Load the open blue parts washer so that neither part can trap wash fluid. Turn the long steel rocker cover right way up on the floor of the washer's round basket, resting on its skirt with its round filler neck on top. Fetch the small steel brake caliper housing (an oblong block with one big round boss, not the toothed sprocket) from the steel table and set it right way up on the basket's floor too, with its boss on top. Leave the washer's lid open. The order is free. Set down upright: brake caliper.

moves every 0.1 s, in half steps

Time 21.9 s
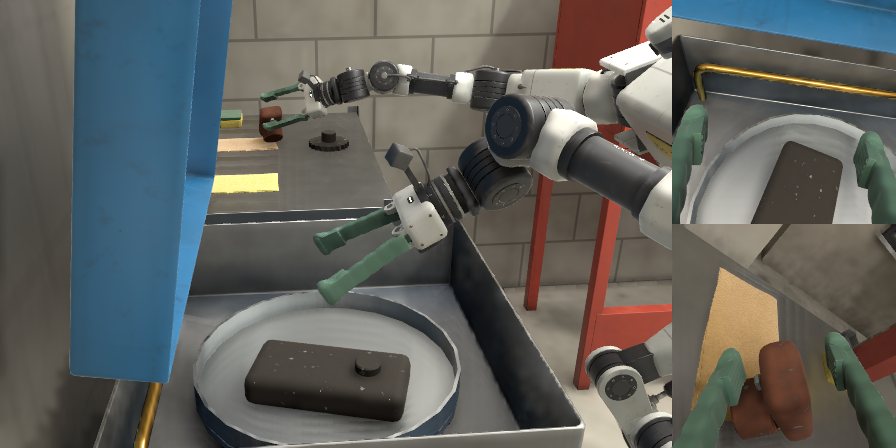C525 R450624705409533526491424564070e597605675 L492611454414550495494500600124e595575394

R500500500
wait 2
R501502501
R503504503
R503506503
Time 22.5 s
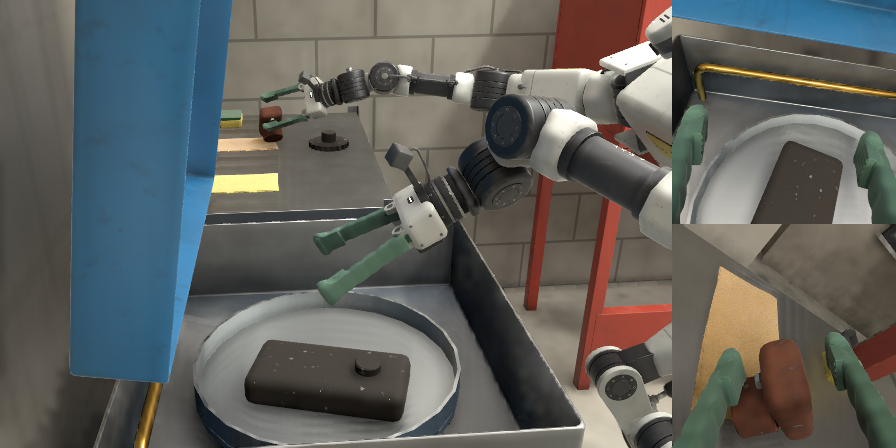C525 R451624705409533526491424564070e597605676 L492611454414550495494500600124e595575394

R503504503500502500500
R501502501
hold
hold
R500500500500500500460
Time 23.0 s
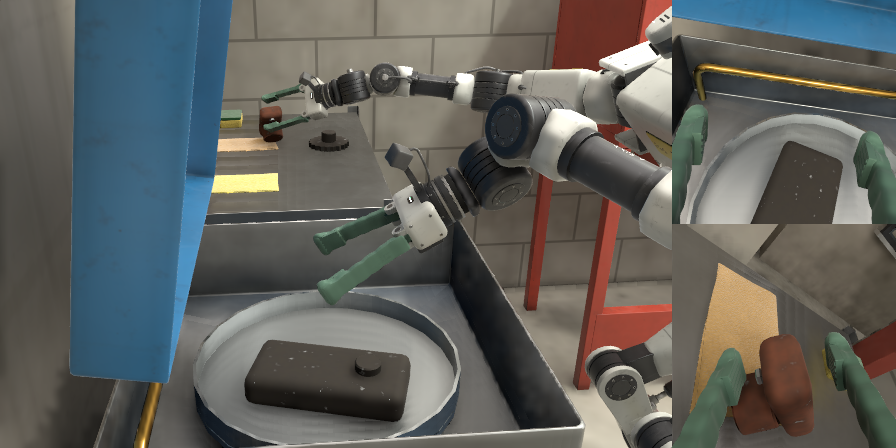C525 R451625705409533527492424564070e597605676 L492611454414550495494500600124e595575394

R499500499500500500460
R499500499500500500460
R500500500500500500460
hold
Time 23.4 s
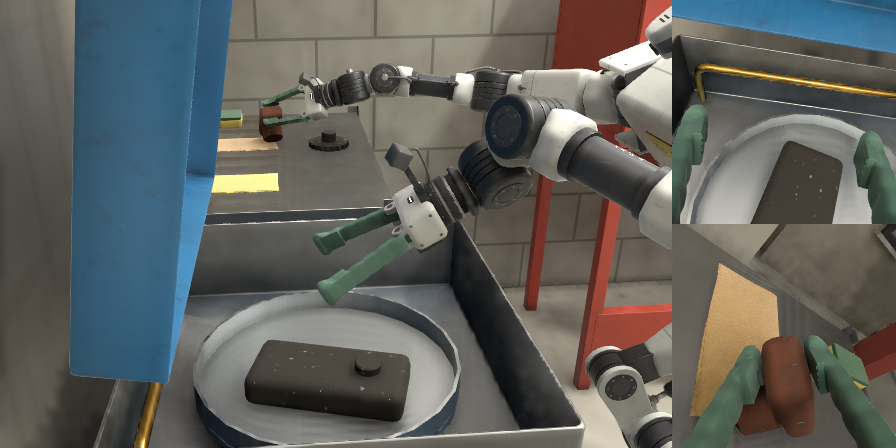C525 R451625705409533527492424564035e597605676 L492611454414550495494500600124e595575394

hold
hold
hold
R499498501496500499500
R499496504490500499500
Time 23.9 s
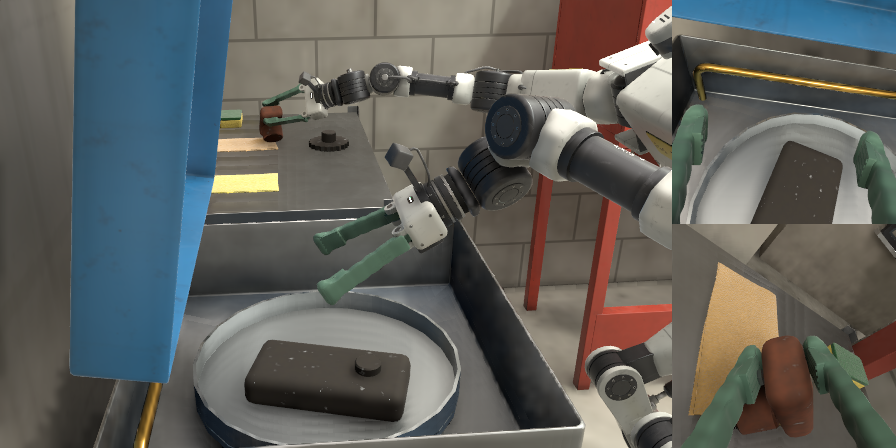C525 R451625706410533527491424565034e597605676 L492611454414550495494500600124e595575394

R499490510483500498500
R496482516473498497500
R498472514467498497500
R503464503464500497500
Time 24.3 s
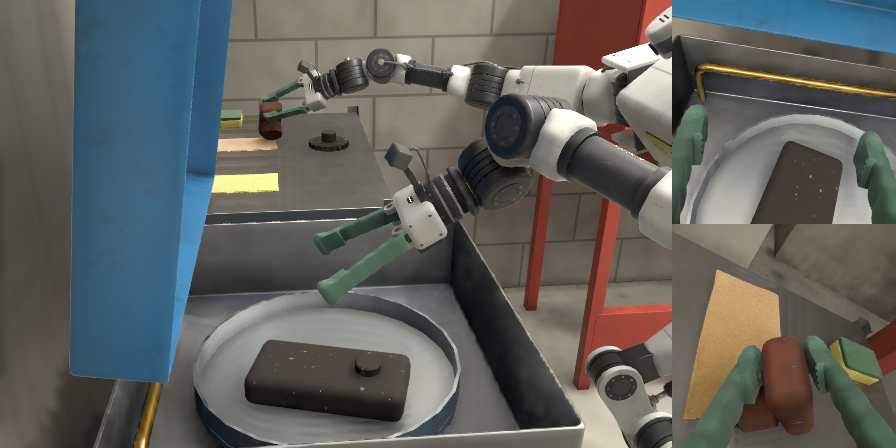C525 R451622709410540519489437577034e593600673 L492611454414550495494500600124e595575394

R509458490464502497500 L501500499
R512454478466502496500
R514454472467500497500
R518454468469500499500
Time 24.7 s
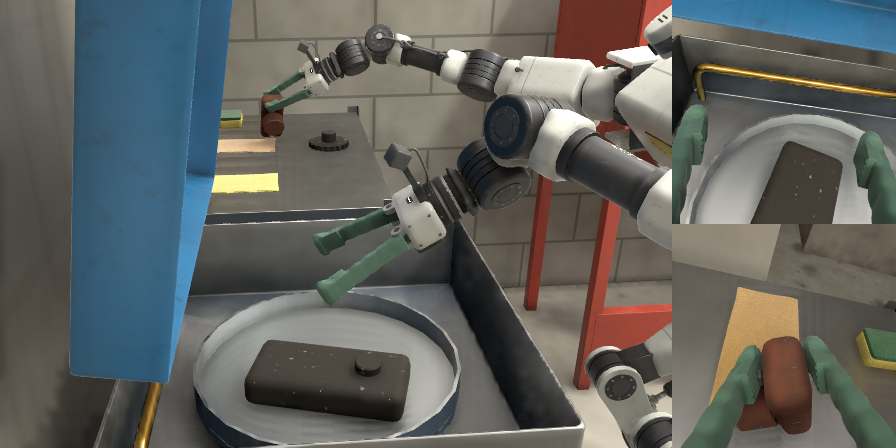C525 R453616705412548508487461591034e589592670 L491611454414550495494500600124e595575394

R520462469469500499500
R517470472467502497500
R517478467467502497500
R518480462472504498500
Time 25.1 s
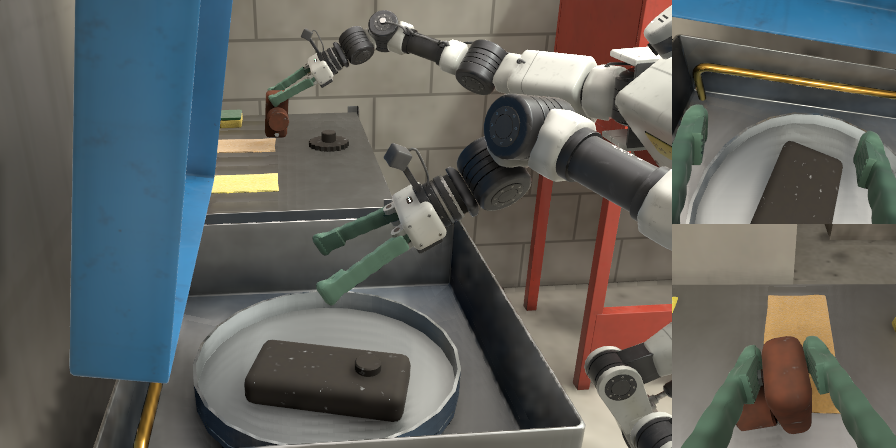C525 R456612698414551496487487598034e588587669 L491611454414550495494500600124e595575394

R521484457477504498500
R523486451484506499500
R523486442492506500500
R525486431496504502500e528556517
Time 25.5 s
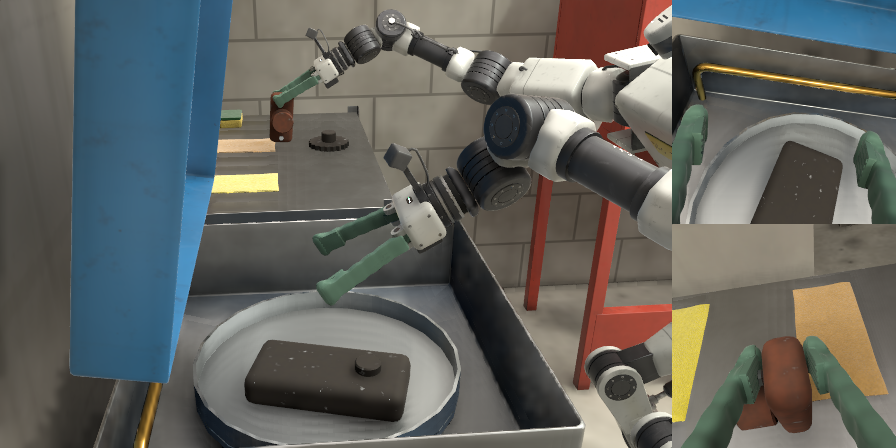C525 R460611687415552493492499600034e593596674 L491611454414550495494500600124e595575394

R529488421497504503500e525552514
R530490419499506501500e523538513
R529492421e520528510
R526496424499504501500e514526505
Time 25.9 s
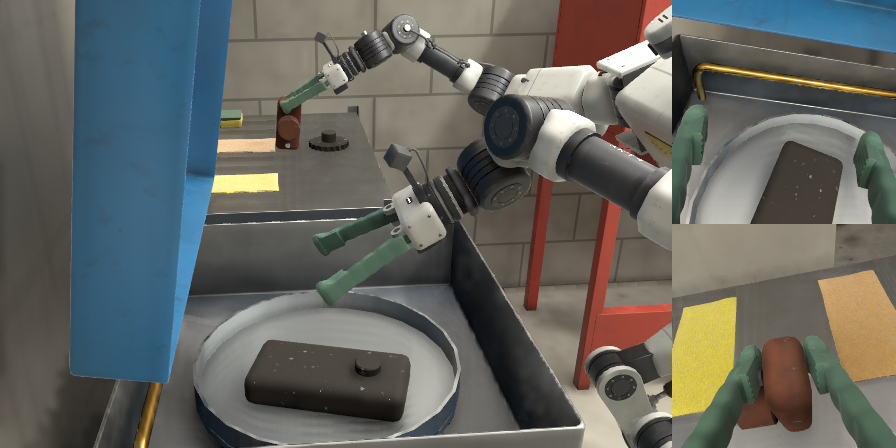C525 R466611671414551496495500600034e598605676 L491611454414550495494500600124e595575394

R524500430499504501500e509520502
R520502442e507516501
R517506458e507512501
R510504474e504508501
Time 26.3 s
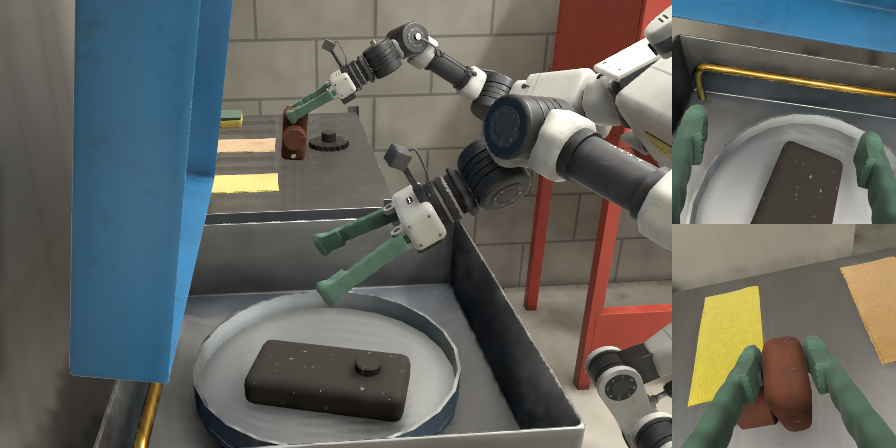C525 R470614658414551498497500600034e600609676 L491611454414550495494500600124e595575394

R508500485e500504500
Re501502501
R503490497
hold
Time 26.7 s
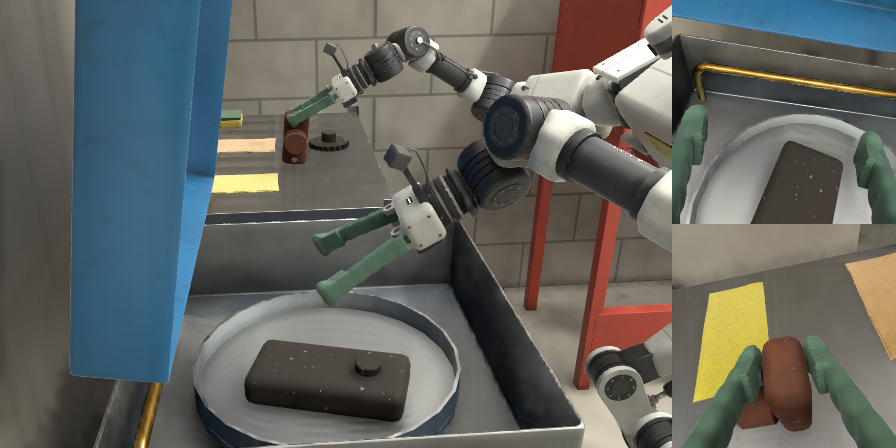C525 R471615656414551497497500600034e600610676 L491611454414550495494500600124e595575394

hold
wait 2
R506488500
R507488498
hold
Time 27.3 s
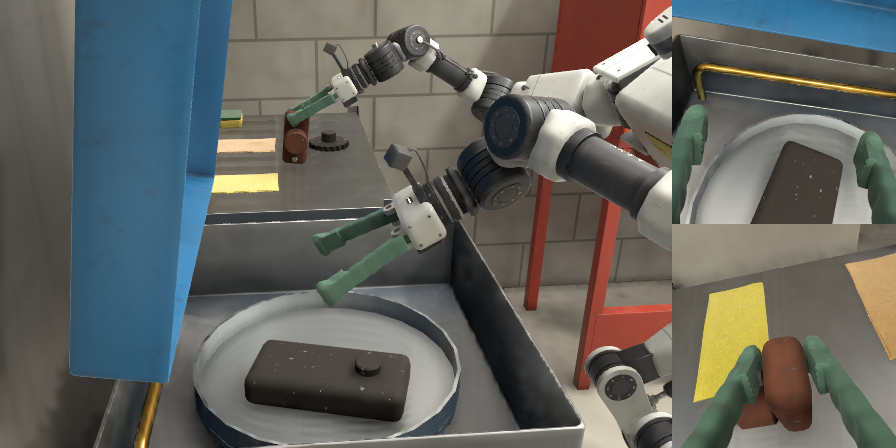C525 R471615656414551497497500600034e600610677 L491611454414550495494500600124e595575394

R504490498
hold
hold
R504498498500500494500
R504506498499500489500
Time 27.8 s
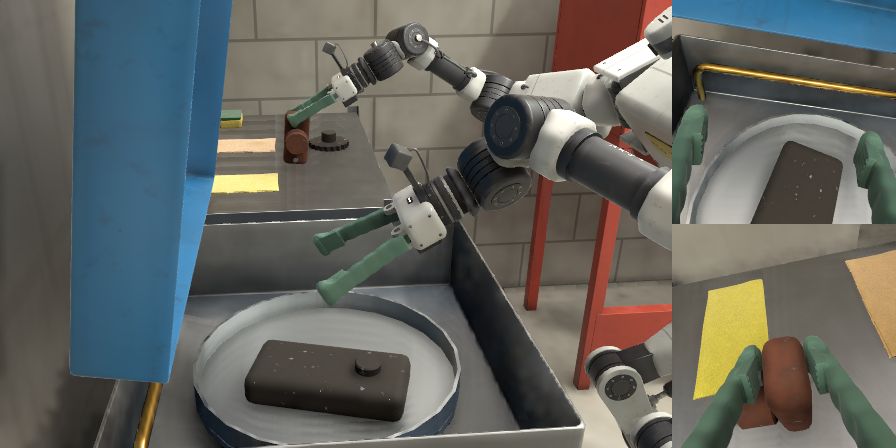C525 R471615656416554497497500600034e599610676 L492611454414550495494500600124e595575394

R504512498499500486500
R504512498499502489500
R504508498
R506504497499500499500
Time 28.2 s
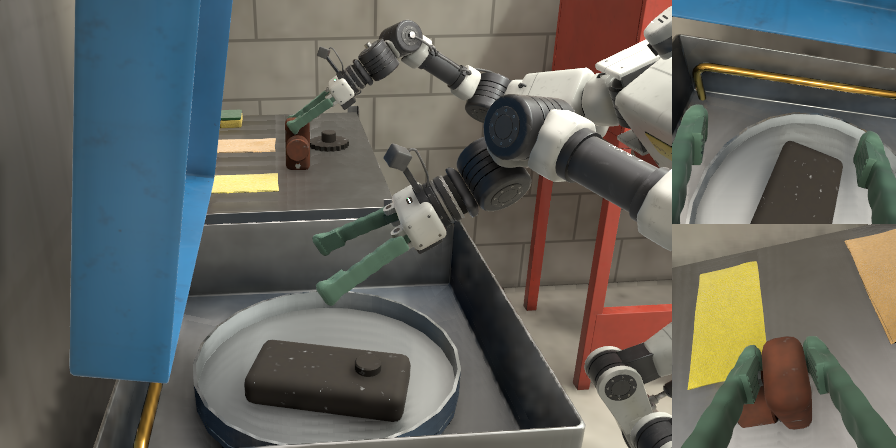C525 R471619656419559498498500600034e595608674 L491611454414550495494500600124e595575394

hold
hold
R503498500
hold
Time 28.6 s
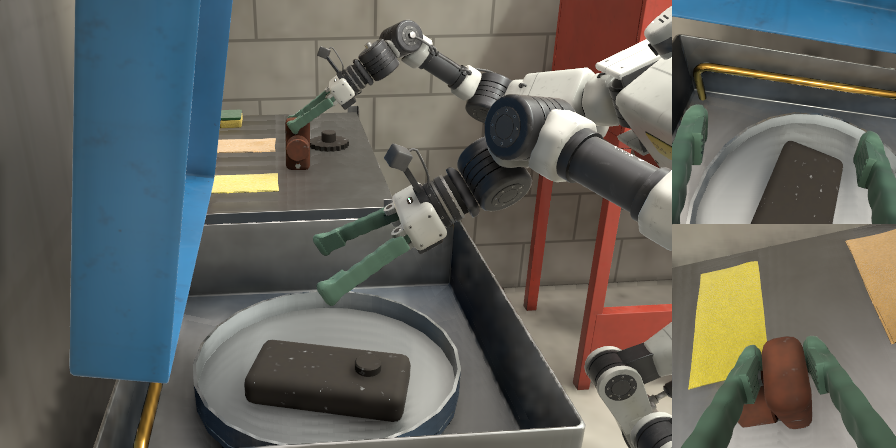C525 R471619656420559498497500600034e596608674 L492611454414550495494500600124e595575394

R501504499500500500536
R501502499
hold
R501500501
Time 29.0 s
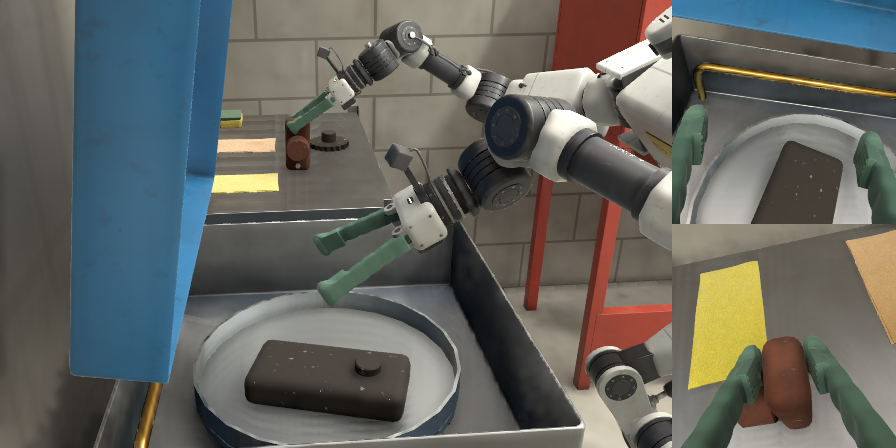C525 R471619656420559498497500600034e595608673 L492611454414550495494500600124e595575394

R501498501
R503496500
R504494501500500500540
R510492501
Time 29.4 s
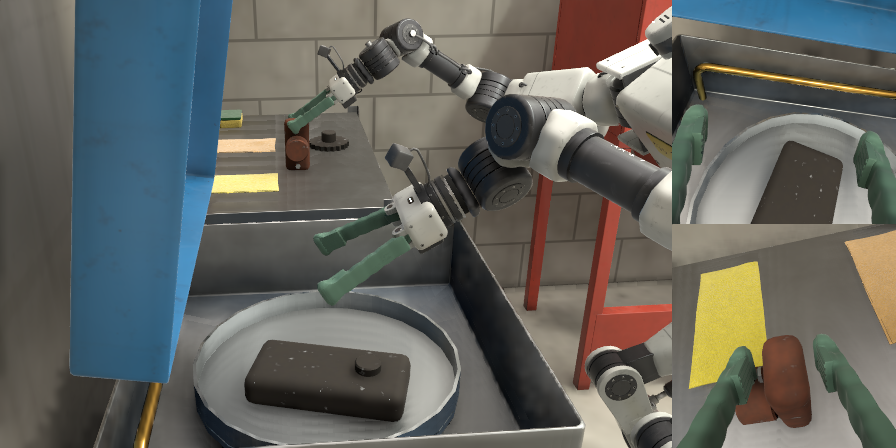C525 R472618656420560498498499600057e595608674 L492611454414550495494500600124e595575394

R513488501500500500529
R524480500
R533472500504498498500e516476518
R533476500518498498500e514462518
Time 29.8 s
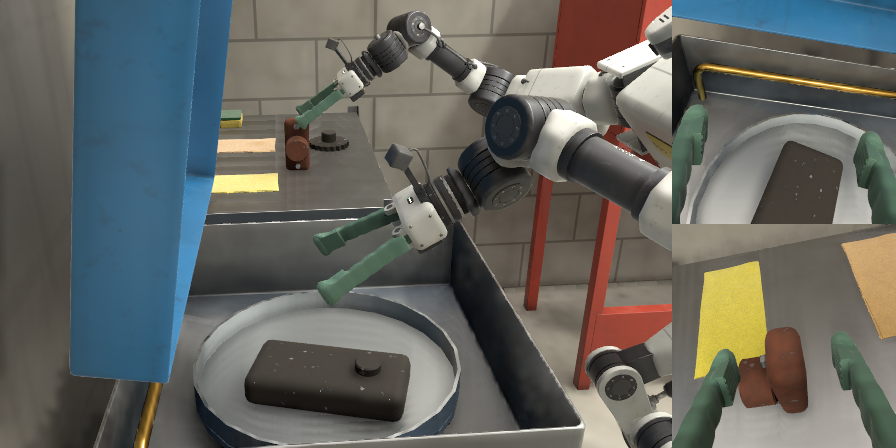C525 R477613656420560500497496600079e598605676 L492611454414550495494500600124e595575394

R528486499531496496500e511462515
R522502496541492494500e506462508
R518508498549490494500e502456504
R517510496553490492500e494458500
